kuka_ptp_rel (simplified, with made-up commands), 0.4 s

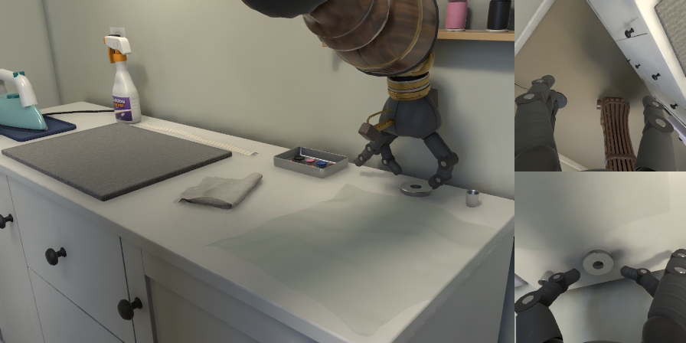R joints 33 40 36 29 -67 -63, 549 -699 25, 14 -18 -97, 84 54 2, 57, tips 0 -38 135, 23 101 131, 0 37 136, -23 102 130. L joints 49 0 57 0 -106 90, 699 236 175, 0 0 -100, 0 -100 0, 126, tips 0 76 145, 23 -74 147, 0 -74 147, -23 -74 147. Torso joints 843. Camera -187 -430 314, 94 -2 -34, -3 -100 -4

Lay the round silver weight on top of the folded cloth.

R: PTP_REL {A1 -0.39, A2 -0.13, A3 0.03, A4 0.08, A5 0.37, A6 0.10}
R: GRIP(58.1)
